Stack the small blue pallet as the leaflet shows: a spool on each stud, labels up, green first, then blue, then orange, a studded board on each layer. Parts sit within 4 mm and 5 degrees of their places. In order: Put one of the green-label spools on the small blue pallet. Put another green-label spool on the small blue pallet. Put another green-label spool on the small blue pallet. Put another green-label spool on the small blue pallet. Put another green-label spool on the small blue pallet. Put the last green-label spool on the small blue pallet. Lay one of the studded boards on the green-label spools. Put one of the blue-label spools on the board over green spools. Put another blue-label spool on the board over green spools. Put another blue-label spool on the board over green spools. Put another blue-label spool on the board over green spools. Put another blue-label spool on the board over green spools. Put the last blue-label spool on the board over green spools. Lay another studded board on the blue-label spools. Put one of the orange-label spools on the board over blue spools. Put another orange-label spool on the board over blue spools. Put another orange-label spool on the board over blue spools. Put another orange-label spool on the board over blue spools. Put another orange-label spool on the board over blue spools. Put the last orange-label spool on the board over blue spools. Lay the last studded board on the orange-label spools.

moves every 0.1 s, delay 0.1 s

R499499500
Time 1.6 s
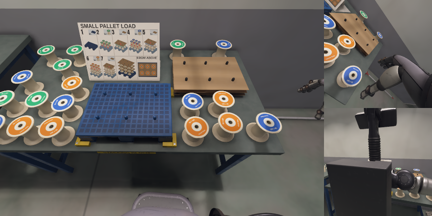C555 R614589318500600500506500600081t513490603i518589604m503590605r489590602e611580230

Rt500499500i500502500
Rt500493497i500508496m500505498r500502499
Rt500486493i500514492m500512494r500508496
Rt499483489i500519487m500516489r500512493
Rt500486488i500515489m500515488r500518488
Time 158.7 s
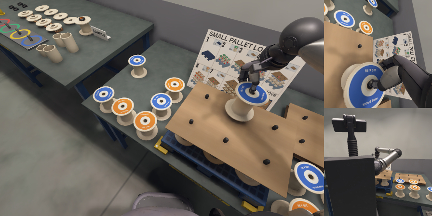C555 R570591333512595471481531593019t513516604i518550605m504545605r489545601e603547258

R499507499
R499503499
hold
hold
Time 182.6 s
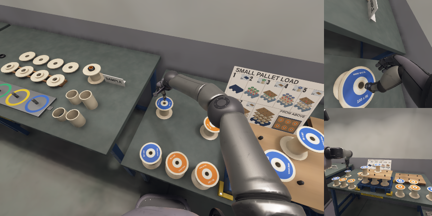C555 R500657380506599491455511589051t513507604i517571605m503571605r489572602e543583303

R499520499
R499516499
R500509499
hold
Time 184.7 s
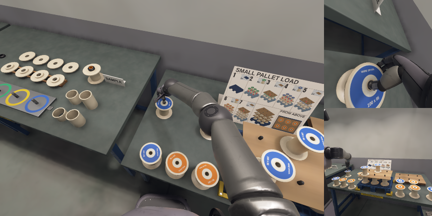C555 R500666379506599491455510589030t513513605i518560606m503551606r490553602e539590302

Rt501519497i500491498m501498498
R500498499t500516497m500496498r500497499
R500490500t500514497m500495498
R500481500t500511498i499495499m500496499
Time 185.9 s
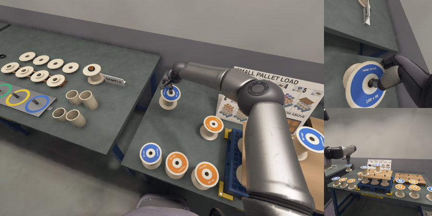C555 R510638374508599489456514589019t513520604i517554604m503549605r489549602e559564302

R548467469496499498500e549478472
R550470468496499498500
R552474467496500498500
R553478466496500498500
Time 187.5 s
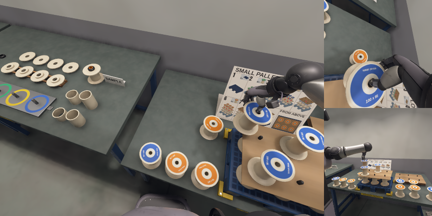C555 R587613327518595476457530585019t513520604i517553604m503549605r489547601e610562248

R530508481498500499500
R518510488
R508507495
hold
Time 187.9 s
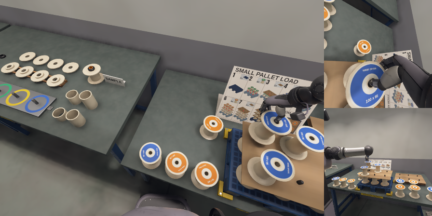C555 R599616320518595474457532585019t513520604i517553604m503549605r489547601e611569239

hold
hold
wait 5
R500502499499500499500
R500505498498500499500
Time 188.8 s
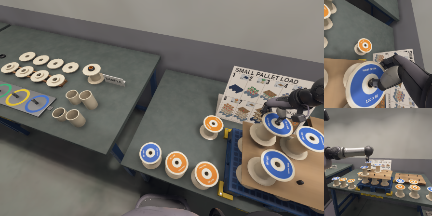C555 R600617319519595473457532584019t513520604i517553604m503549605r489547601e612570239

R500510498
R500512499
R499513500
R499512500
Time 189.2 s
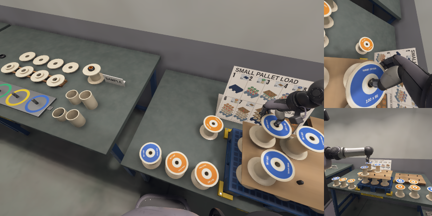C555 R601620319519594472457534584019t513520604i517553604m503549605r489547601e612570239

R499509500
R499507499
Rt499512497m500498500
hold
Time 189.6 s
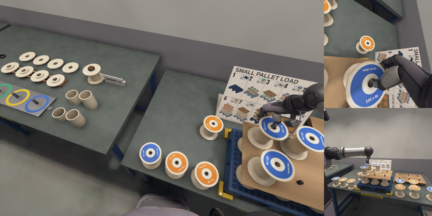C555 R601624319519594472457534584019t513520604i517553604m503549605r489547601e612570239

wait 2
R499500501t500506499i500498500m500498500
R498499501t501500500i500500501m500499500r500499500
R498499503t500498500i500501500m500502500r500502500
R497499504t500498500i500503500m500504500r500504500
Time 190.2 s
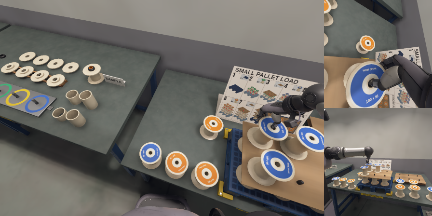C555 R601624319520594472457534584020t513519604i517554605m503549605r489547601e612570240

R497499504t500497500i500504500m500505500r500505500
R497499504t500494500i500509500m500512500r500509500
R497497504t500487500i500514500m500515500r500519501
R498494503t500486500m500514500r500517501
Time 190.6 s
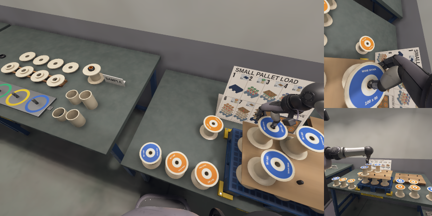C555 R600624320519594472457534584031t513514604i517559605m503555605r489552601e611569241

R499489501t500489499m500510499r500512501
R499485500t500498500m500505500r500506500
R499487499t500503500i500501500
Rt500506500
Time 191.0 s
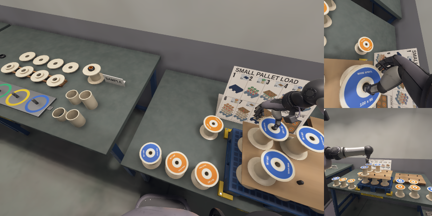C555 R600621321519594472457534584056t513501604i517570605m503570605r489570602e611568241

Rt500505500
hold
hold
R499491500
R498481500
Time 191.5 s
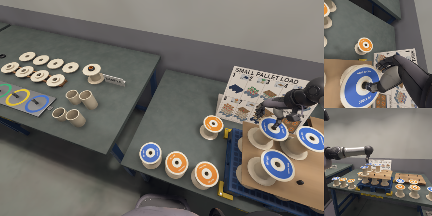C555 R600620321519594472457534584051t513507604i517570605m503571605r489571602e611568241

R494470500
R486466499
R471469498
R457478496500500501500
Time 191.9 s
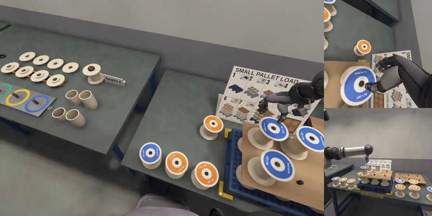C555 R599613321519594472457534584051t513507604i517570605m503571605r489571602e611566241

R445489495
R438500495e498493512
R436508495501500501500e497491514
R436514495e495488519
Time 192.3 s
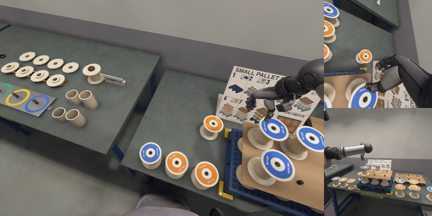C555 R581606319519594472457533584051t513507604i517570605m503571605r489571602e611563244

R437517495e493486524
R437520494501500502500e490483528
R437522495e487482533
R439523495e483482538
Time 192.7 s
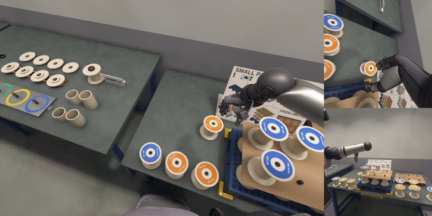C555 R558612317518595473457532584051t513507604i517570605m503571605r489571602e608558253

R439525495501501502500
R440526495
R440528495
R441528495501500501500e462495550
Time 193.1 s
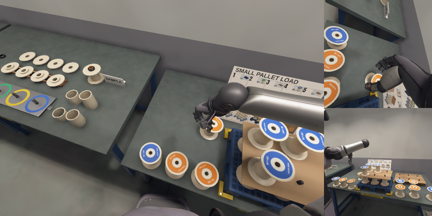C555 R539619316517595474457531585051t513507604i517570605m503571605r489571602e600551268

R441529495501500502500e459503549
R442530495e455510547
R443532495501500502500
R443534495
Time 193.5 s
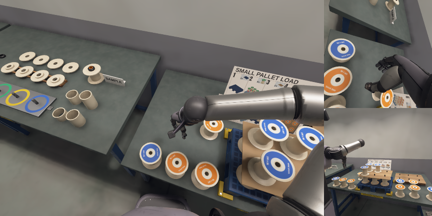C555 R516631313516595474457530585051t513507604i517570605m503571605r489571602e585551286

R444535495502500501500
R447536495e449528530
R455535496501500501500
R464533497
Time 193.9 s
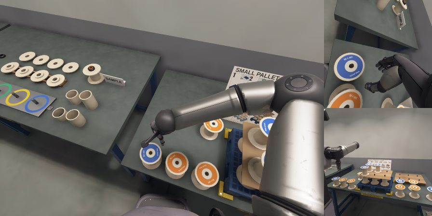C555 R496644311515596475457529585051t513507604i517570605m503571605r489571602e566558299

R477527498501500501500
R488521499
R496512500
R499506500
